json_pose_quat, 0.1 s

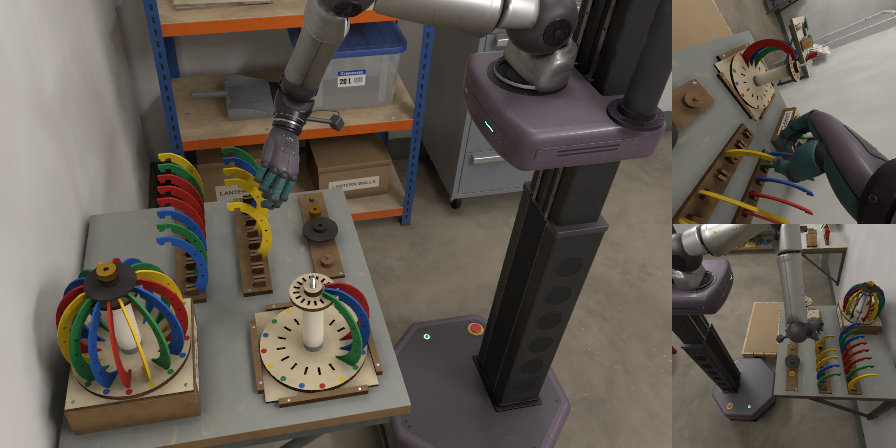R 530 -54 175, 50 6 -86, -2 100 6, 18, tips 15 31 125, 24 63 125, 6 63 125, -10 40 66, -22 39 59. Base. Camera 593 923 991, -15 -72 -67, -98 19 1
{"arm": {"position": [0.530, -0.054, 0.175], "rotation": [0.258, -0.003, 0.965, 0.032], "gripper": 0.018, "thumb": [0.015, 0.031, 0.125], "index": [0.024, 0.063, 0.125], "middle": [0.006, 0.063, 0.125], "ring": [-0.010, 0.040, 0.066], "little": [-0.022, 0.039, 0.059]}, "base": [0.000, 0.000, 0.000]}

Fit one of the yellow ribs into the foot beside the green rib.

{"arm": {"position": [0.542, -0.054, 0.160], "rotation": [0.261, -0.008, 0.965, 0.033], "little": [-0.021, 0.039, 0.059]}}
